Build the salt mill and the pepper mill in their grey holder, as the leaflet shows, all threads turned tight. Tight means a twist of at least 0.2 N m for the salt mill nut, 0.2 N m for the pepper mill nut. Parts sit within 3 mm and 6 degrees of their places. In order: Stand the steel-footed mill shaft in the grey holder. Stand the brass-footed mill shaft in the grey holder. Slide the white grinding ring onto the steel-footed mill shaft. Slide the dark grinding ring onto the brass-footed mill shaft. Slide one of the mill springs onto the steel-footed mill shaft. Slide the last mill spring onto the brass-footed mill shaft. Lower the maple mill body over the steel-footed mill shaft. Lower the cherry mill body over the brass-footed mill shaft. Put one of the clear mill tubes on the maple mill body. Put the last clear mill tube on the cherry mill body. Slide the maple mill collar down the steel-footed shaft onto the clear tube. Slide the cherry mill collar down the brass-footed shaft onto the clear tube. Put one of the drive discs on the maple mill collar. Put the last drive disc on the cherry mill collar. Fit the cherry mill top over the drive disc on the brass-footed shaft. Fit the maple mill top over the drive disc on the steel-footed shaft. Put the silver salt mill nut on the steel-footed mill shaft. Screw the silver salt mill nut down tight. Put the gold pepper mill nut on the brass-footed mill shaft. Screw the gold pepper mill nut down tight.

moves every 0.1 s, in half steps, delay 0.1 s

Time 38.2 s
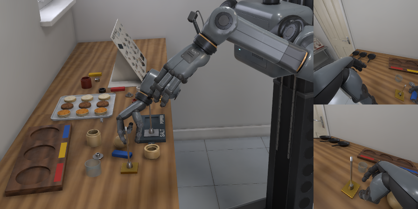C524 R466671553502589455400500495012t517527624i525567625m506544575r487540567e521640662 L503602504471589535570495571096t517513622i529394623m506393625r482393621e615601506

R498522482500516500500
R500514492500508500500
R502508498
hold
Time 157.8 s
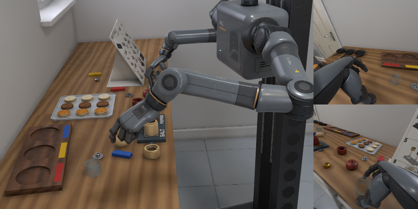C524 R490682726513591460403504477034t517510624i526577625m506544574r487540566e594627738 L470641512475589538577495564044t517495623i527412625m506456575r487460567e591615505

Rt500505500i500495499m500500499r500500499
Rt500510499i499490498m500500497r500500497
Rt500512499i499489498
Rt501513499i499488498m500500497r500500497
Rm500500497r500500497
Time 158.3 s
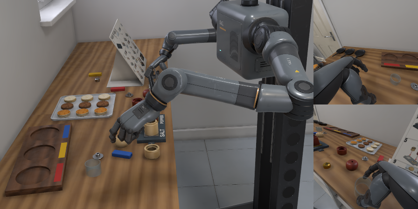C524 R490681726513591460403504477032t516512623i526576625m506544571r487540563e594627738 L470641512475589538577495564044t517495623i527412625m506456575r487460567e591615505

Rm500500497
Rt502513499i499488498m500500497r500500497
hold
Rm500500497r500501497
R500498500
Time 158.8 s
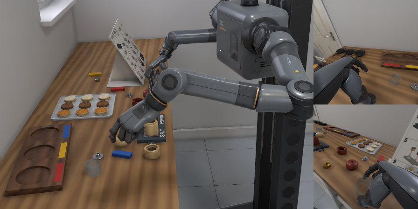C524 R490681726513591460403504477032t516512623i526576625m506544567r487540559e594626738 L470641512475589538577495564044t517495623i527412625m506456575r487460567e591615505

R500490500
R500476500500498500500t503513499m500500497r500501499
R500458500
R500436496500494500500
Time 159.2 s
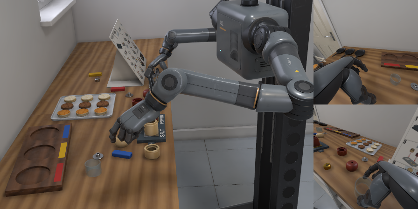C524 R490678726514591460403505477032t516512624i526576625m506544564r487542557e594625739 L470641512475589538577495564044t517495623i527412625m506456575r487460567e591615505

R497422490500488500500
R491426471500486500500
R484438447500484498500
R480454422500484498500
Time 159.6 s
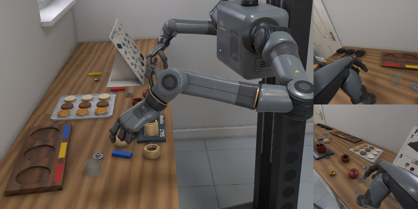C524 R489663721517591462405505469032t517512624i526576625m506544563r487542557e591622742 L470641512475589538577495564044t517495623i527412625m506456575r487460567e591615505

R476468406500484500500e460490522
R473476400500484500500e452490523
R473476396498484500500e442492522
R473476398498484500500
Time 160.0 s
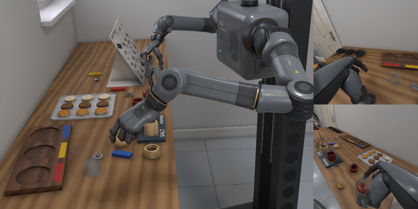C524 R484656701522591464410506457032t517512624i526576625m506544563r487542557e580619747 L470641512475589538577495564044t517495623i527412625m506456575r487460567e591615504

R473476398500484502500 L500500500
R473474398500484502500
R473474398498486500500
R475474396498486500500
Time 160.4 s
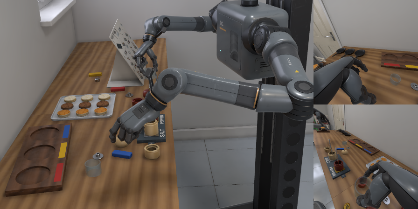C524 R478650679526591468416505446032t517512624i526576625m506544563r487542557e562616751 L470641512475589537577495564044t517495623i527412625m506456575r487460567e591615504

R475474394498484502500
R473474394498484502500
R473474396498484500500
R473474398498484500500
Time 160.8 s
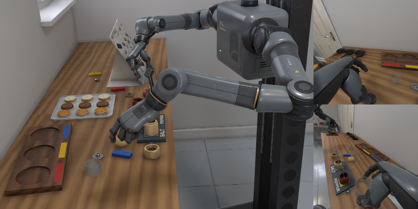C524 R473645657530591471423506437032t517512624i526576625m506544563r487542557e538610749 L470641512475589537577495564044t517495623i527412625m506456575r487460567e591615504

R473474396498484500500
R475474396498484502500
R479476396498484502500
R493476396498484500500
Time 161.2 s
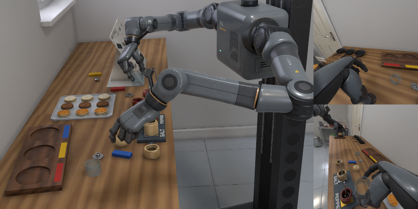C524 R468640635533591475431506428032t517512624i526576625m506544563r487542557e516613737 L470641512475589537577495564044t517495623i527412625m506456575r487460567e591615504

R511476398498484500500
R532476402498484500500
R547476409498484502500
R554480416500486502500
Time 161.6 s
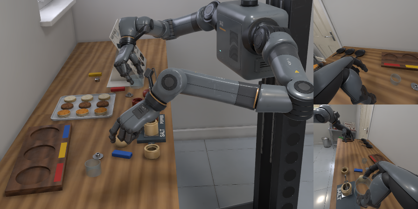C524 R472635614537591479440506420032t517512624i526576625m506544563r487542557e503617722 L470641512475589537577495564044t517495623i527412625m506456575r487460567e591615504

R550488424500488500500
R535508446498490500500
R517528470498494500500
R507550489
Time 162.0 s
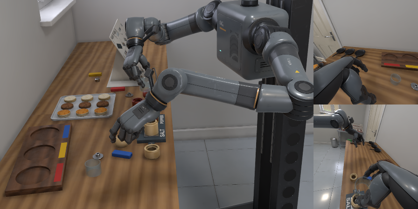C524 R481635600538591482447505415032t517512624i526576625m506544563r487542557e498620712 L470641512475589538577495564044t517495623i527412625m506456575r487460567e591615504

R502568500
R500580502
R500584500
R500578500
